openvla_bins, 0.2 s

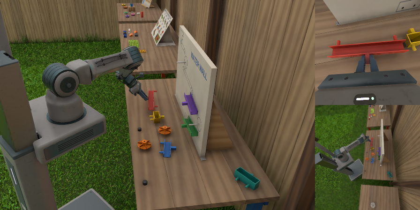R -75 -46 1823, 61 66 43, 3 53 -85, 13. Base. Camera 967, 2 -86 -52

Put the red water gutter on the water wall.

146 114 99 133 124 126 0 128 128 128
